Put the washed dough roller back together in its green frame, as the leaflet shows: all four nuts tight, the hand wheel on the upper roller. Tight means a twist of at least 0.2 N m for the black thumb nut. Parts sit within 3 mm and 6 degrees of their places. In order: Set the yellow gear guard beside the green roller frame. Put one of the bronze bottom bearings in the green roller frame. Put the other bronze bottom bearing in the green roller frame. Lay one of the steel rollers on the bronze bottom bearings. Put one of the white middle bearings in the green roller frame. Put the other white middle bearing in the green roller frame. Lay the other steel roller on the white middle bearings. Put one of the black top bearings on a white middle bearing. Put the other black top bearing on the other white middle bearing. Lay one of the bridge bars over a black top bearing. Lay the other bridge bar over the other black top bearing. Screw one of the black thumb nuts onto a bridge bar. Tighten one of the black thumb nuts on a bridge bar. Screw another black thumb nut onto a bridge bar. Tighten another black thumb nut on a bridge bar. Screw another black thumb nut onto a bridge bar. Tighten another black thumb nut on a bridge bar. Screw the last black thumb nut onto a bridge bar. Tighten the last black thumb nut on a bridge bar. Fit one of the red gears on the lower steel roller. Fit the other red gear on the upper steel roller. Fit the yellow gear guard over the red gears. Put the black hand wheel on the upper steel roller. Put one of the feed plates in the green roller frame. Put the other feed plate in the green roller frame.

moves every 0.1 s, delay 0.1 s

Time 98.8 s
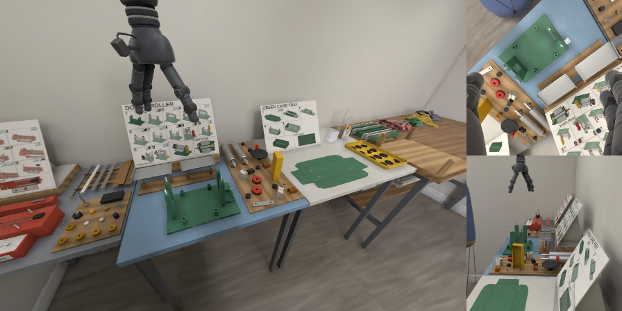C534 R454534355500600500409500541152t500408677i515590678m485590678e547444288

R500499499
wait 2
Re501499503
Re502497505
R499500498e503496506
Re504496507
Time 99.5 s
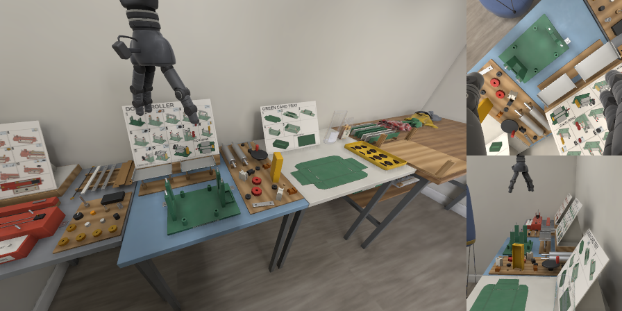C534 R454536354500600500409500541152t500408677i515590678m485590678e547444289

Re504496508
Re504495508
Re504493509
Re505492509
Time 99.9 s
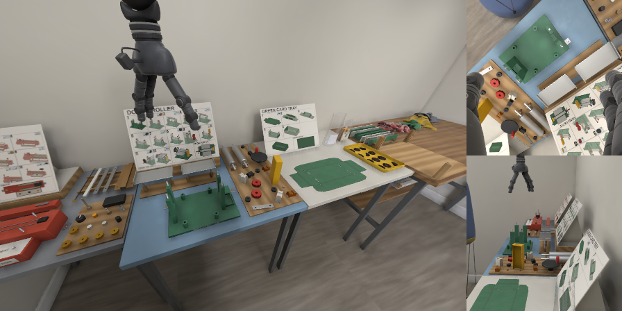C534 R454540354500600500409500541152t500408677i515590678m485590678e548447291

Re505492510
Re505492511
Re505491512
Re505490512
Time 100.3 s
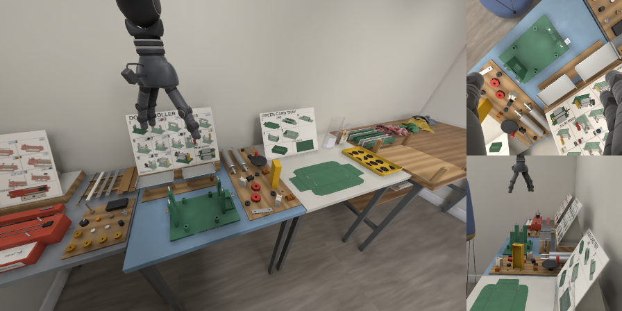C534 R454547354500600500409500541152t500408677i515590678m485590678e550450295

Re505490512
Re505490512
Re504490512
Re504490512
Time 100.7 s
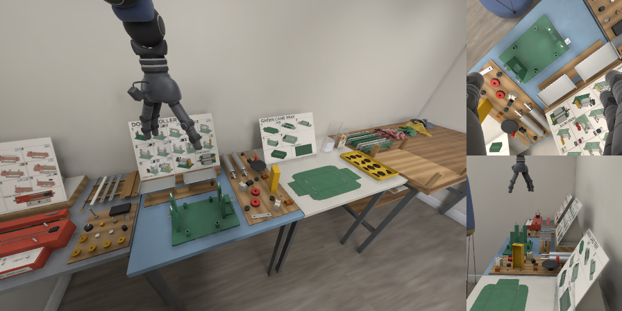C534 R454556354500600500409500541152t500408677i515590678m485590678e552454299

Re504490512
Re503490512
Re503490511
R499499498e503490511
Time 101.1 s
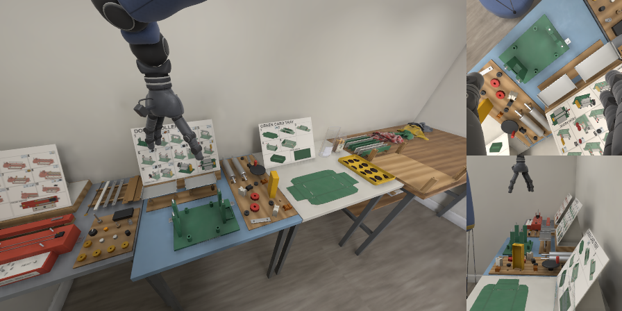C534 R454565354501600500409500541152t500408677i515590678m485590678e553458304

Re503491511
Re502491511
Re502491510
Re502491510
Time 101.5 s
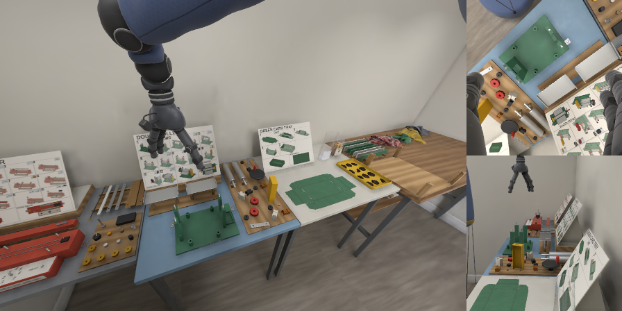C534 R454574354500600500409500541152t500408677i515590678m485590678e553462308

Re502490510
Re502490510
Re501491510
Re501491510
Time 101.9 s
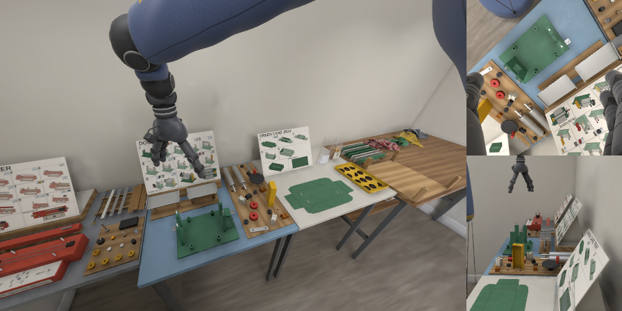C534 R454584354501600500409500541152t500408677i515590678m485590678e553467313

Re501491510
Re501491510
Re500490509
Re500490509
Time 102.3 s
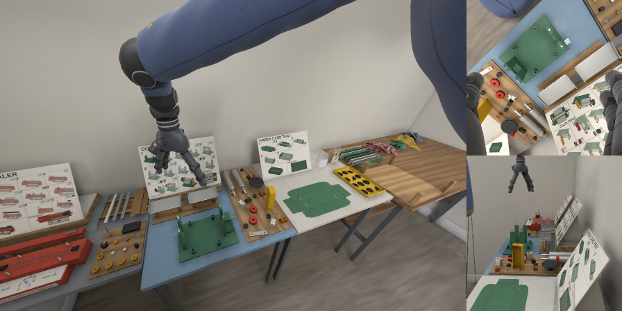C534 R454593354501600500409500541152t500408677i515590678m485590678e553471317

R499498498e500492508
Re501495506
Re501496505
Re501496504
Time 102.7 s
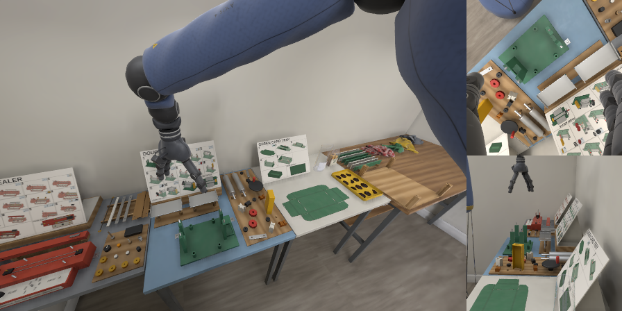C534 R454600354500600500409500541152t500408677i515590678m485590678e552475319

Re501496504
hold
Re501498503
hold
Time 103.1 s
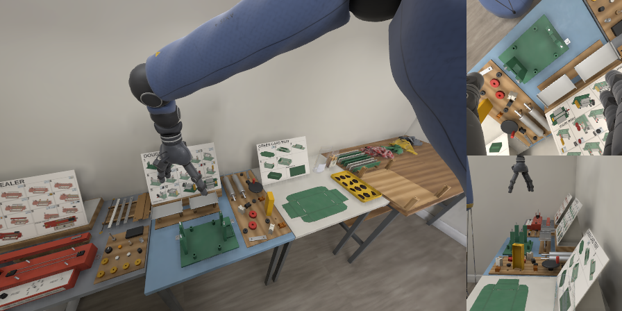C534 R454602354500600500409500541152t500408677i515590678m485590678e552476320

hold
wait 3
R500498499
hold
R502498499 B500500501
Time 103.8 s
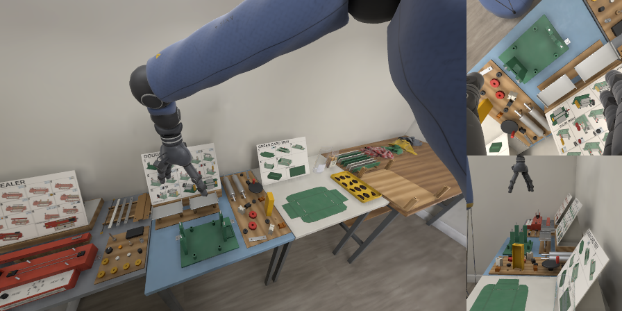C534 R454603354500600500409500541152t500408677i515590678m485590678e552477321

R503499500500501500500 B500500503
R504499501 B500499505
R504499501500501500500 B499499506
R506498501500502500500 B499499506
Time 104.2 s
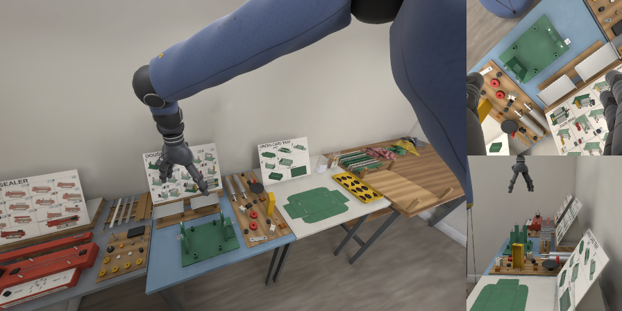C534 R455603355500600500409500542152t500408677i515590678m485590678e553477321

R507498501 B500499507
R508499502500502500500 B500499509
R510500503500502500500 B499499511
R510499503500502500500 B499499512
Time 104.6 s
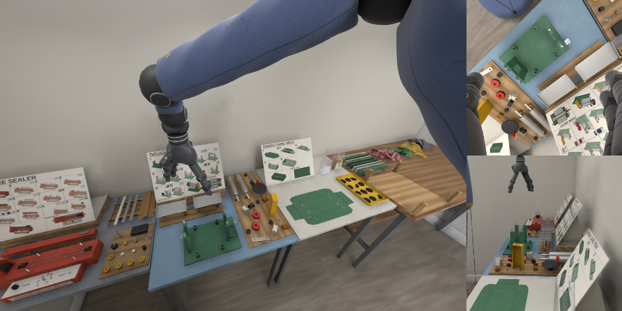C534 R459603356500600500411500545152t500408677i515590678m485590678e557477321

R511498503500502500500 B499498513
R512499504500503500500 B499498513
R514499504500503500500e510498500 B499498514
R515499504501503500500 B499498516
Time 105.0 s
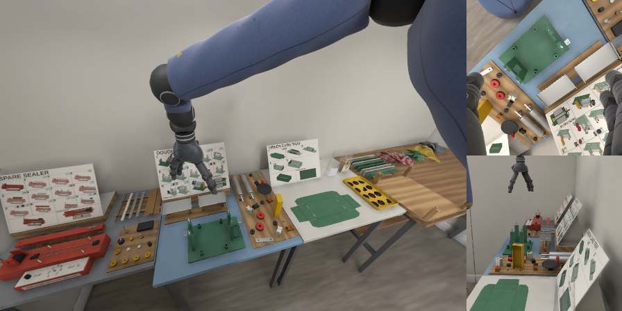C534 R464603358500600500412500548152t500408677i515590678m485590678e561477321

R515499504501504500500 B499498517
R516499504500504500500 B499498518
R517498504500504499500 B499497519
R518499504500504499500 B499497520
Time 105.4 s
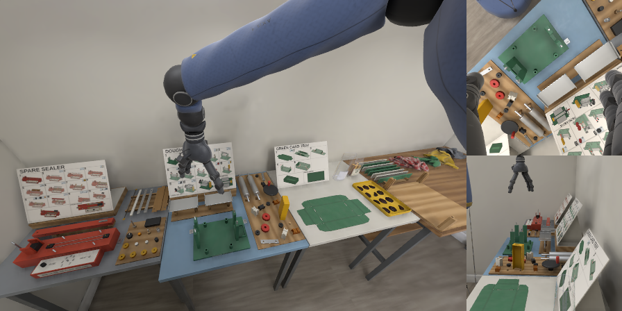C534 R472604361500600500415500553152t500408677i515590678m485590678e567478321

R519499504500504500500 B499498520
R520499504500504500500 B498498521
R520499504500504500500 B498497522
R520499504500504500500e516500497 B499497522
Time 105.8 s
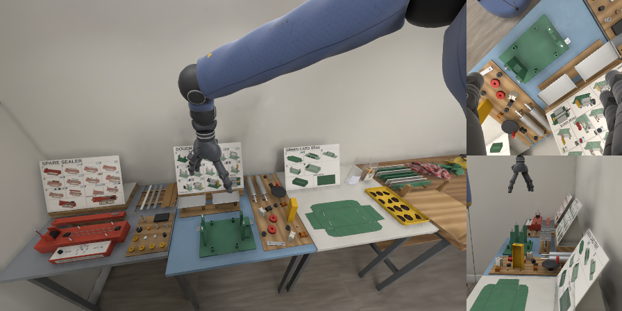C534 R479604363500600500418500558152t500408677i515590678m485590678e574478320

R521499503500505500500 B499497523
R522499503500505499500 B498497524
R522500503500505499500 B498497524
R522499503500505500500 B499497524
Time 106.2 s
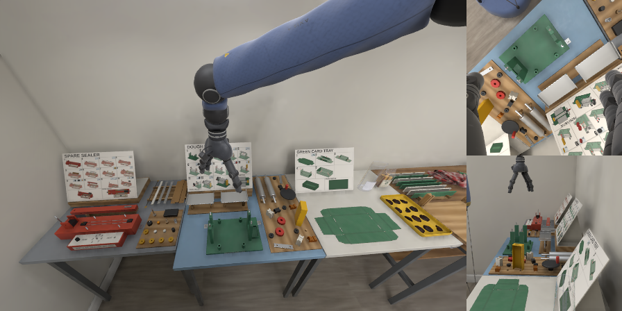C534 R489604365500600500423500563152t500408677i515590678m485590678e581478318

R523499502500505500500 B499497525
R524499502500505500500e518500494 B498497525
R523499501500505499500 B498496524
R523498500500505499500 B499496525
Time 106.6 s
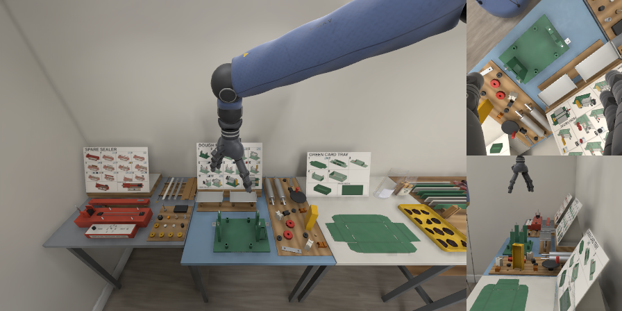C534 R501603366500600500429500570152t500408677i515590678m485590678e591478316

R523499500500505500500 B499497525
R524500501500505500500 B498497525
R523500500500505500500 B498497525
R522498499500505499500e517500493 B498497525
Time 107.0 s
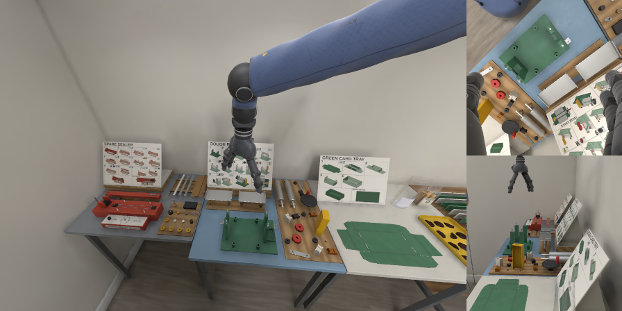C534 R510604367500600500433500574152t500408677i515590678m485590678e599479313

R522498499500505499500e515499493 B498497525
R522499498500505500500e517501492 B499497524
R521500498500505500500 B499497524
R522499498500505500500 B498497524
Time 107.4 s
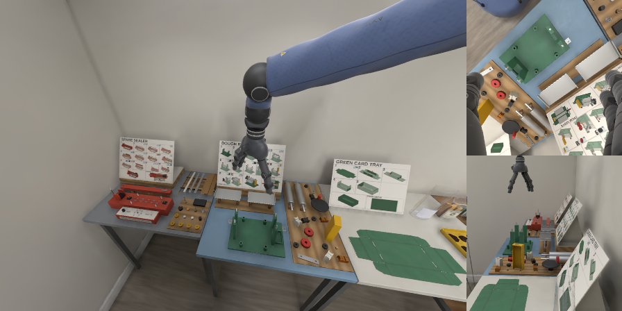C534 R520603366500600500439500579152t500408677i515590678m485590678e607478310

R521499498499504499500 B498497523
R520499497500504499500 B499497523
R519499496500504500500 B499497522
R520499496500504500500e517501491 B499497521
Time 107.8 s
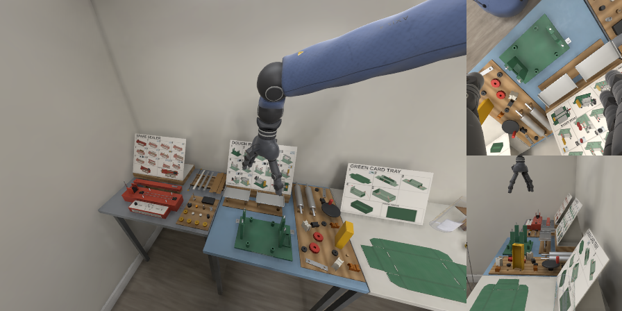C534 R530603366500600500444500583152t500408677i515590678m485590678e614479306

R518499496500504500500e513500492 B499497520
R517498496500505499500 B498497520
R516499496500504499500 B498498519
R515499495500503500500 B499498518
